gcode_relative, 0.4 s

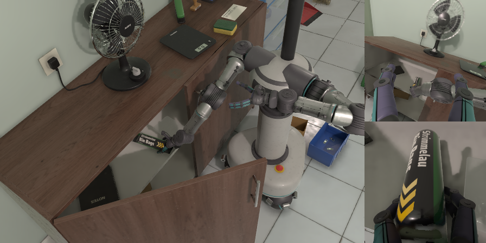R 447 -300 457, 34 -66 -67, -89 -46 0, 48, tips 0 -34 96, 8 30 97, -8 21 97. L 292 8 885, 45 -89 -7, -88 -45 16, 83, tips 0 50 96, 8 -49 97, -8 -49 97. Camera 938 554 1728, -39 -53 -75, -73 68 -10

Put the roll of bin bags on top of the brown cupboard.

T1 G91 G1 X0.0 Y-0.4 Z31.6 A0.0 B0.0 C0.0 S0.0
T1 M100 (thumb) 0.0 38.2 -13.8
T1 M100 (index) 0.0 -28.3 -7.3
T1 M100 (middle) 0.0 -23.0 -11.8
